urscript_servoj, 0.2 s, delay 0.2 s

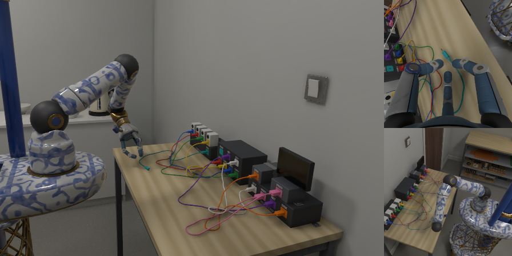R joints -21 59 46 102 112 -91 170, 395 214 57, 26 -67 -70, -25 65 -72, 21, tips 0 -19 145, 16 9 145, -16 9 145. Torso joints 512. Base. Camera 99 -1050 547, 38 88 -27, 92 -39 4
servoj([-0.3710, 1.0311, 0.7972, 1.7840, 1.9524, -1.5868, 2.9730])
rq_move(217)
set_thumb([0.000, -0.019, 0.145])
set_index([0.016, 0.009, 0.145])
set_middle([-0.016, 0.009, 0.145])
set_torso([0.512])
set_base([0.000, 0.000, 0.0000])

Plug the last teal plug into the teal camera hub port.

servoj([-0.3577, 1.0339, 0.7995, 1.7926, 1.9404, -1.5840, 2.9738])
rq_move(207)
set_thumb([0.000, -0.022, 0.146])
set_index([0.018, 0.011, 0.147])
set_middle([-0.019, 0.011, 0.147])
